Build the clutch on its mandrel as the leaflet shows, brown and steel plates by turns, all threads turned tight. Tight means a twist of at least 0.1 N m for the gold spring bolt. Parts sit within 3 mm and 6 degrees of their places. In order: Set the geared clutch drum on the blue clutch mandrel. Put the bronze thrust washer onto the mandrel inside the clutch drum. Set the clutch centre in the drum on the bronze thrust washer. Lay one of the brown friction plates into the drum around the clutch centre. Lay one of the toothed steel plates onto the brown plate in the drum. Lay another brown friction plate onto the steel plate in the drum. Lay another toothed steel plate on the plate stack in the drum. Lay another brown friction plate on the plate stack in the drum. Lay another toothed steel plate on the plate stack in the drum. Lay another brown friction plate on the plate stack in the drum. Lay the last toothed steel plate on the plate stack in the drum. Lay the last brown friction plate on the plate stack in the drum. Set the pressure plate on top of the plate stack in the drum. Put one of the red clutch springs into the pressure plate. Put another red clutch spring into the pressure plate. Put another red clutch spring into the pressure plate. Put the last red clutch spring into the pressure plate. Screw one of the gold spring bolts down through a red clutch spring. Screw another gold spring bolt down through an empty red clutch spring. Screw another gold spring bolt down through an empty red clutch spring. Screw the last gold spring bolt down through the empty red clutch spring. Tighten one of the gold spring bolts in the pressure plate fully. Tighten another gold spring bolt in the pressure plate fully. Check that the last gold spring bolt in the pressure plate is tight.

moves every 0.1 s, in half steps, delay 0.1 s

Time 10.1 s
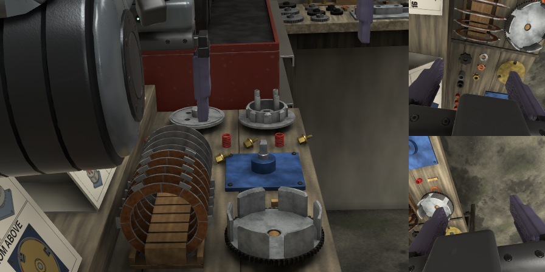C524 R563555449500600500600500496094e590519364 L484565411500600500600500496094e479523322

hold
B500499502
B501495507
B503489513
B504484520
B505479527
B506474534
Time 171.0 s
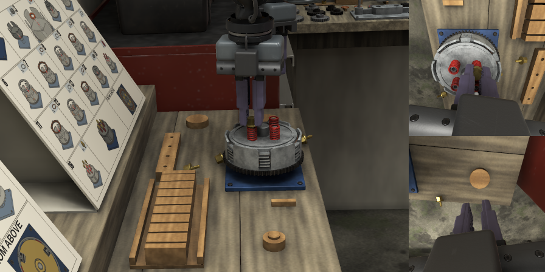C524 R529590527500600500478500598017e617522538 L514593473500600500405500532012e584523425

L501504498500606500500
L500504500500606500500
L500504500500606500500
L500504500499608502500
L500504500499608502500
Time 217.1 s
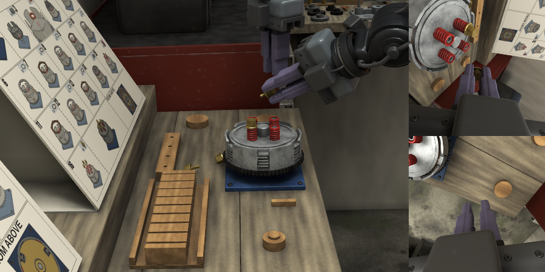C524 R527585512500600500445500583014e613523540 L522584483425550543448415508012e634512424

R500502508502506501500 Le485512475
R500500500500502500503 L501502498498500499500e485514466
R502504513500510500500 L496502499497496491500e486510490
R502510534500522500500 L492502500492492477500
R503514547500530500500 L489504501488490469500
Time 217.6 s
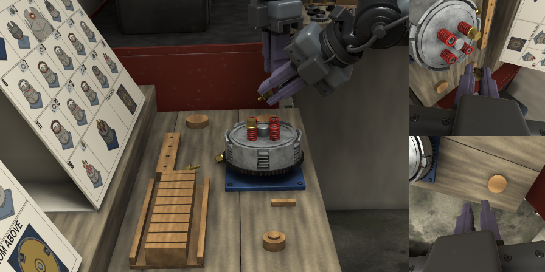C524 R528587517500600500458500591014e615523540 L520585483431563537436424509012e630515420

R505516545500532500500 L490504499487488467500e464512529
R503510532500524500500 L492504498487488465500e446522507
R500504513 L491502495487488465500e438522507
R499500502 L490502497489488466500e434518520
L491502502489488466500e423520513
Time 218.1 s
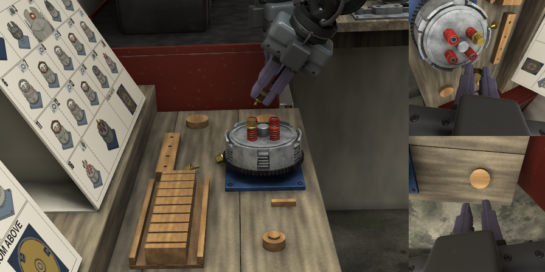C524 R529590527500600500479500598017e618522537 L518586482452585522414449508012e619519426

L494502500487490467500e412520508
L492500498487490467500
L492500498487488465500
L492500500487488465500
L492504500489490467500e407496504
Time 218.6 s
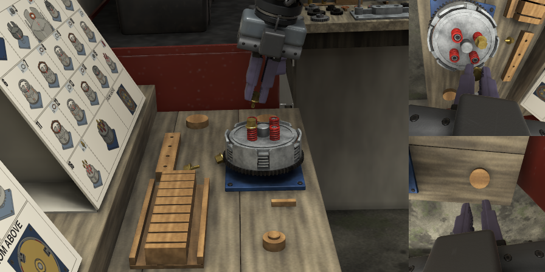C524 R529590527500600500478500598017e618522538 L516586482480598508402480502012e595523431

L494508498490490472500e427494501
L497508497493494481500e458496502
Le487498502
hold
hold
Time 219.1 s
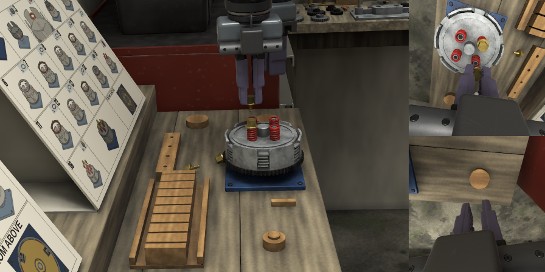C524 R529590527500600500478500598017e618522538 L514587482500600500400500496012e579522432

L500500500
hold
Le502504486
Le502506478
Le504506480
L500504500
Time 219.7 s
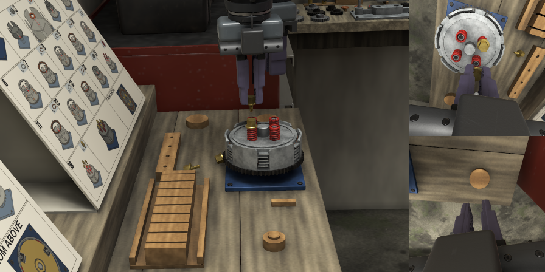C524 R529590527500600500478500598017e618522538 L514587482500600500400500496012e579522429

L502514501e511502497
L504520501
L502518499
L500514500
L498512501
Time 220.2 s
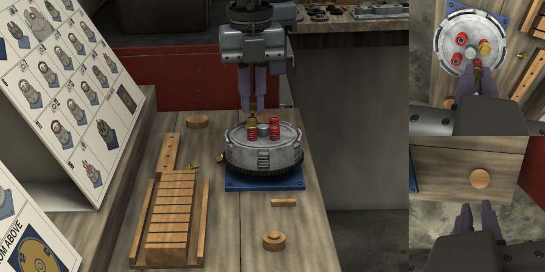C524 R529590527500600500478500598017e618522538 L515591482500600500400500496012e582523429

L500510500
hold
hold
L500502500500544500500
L500502500500588500500
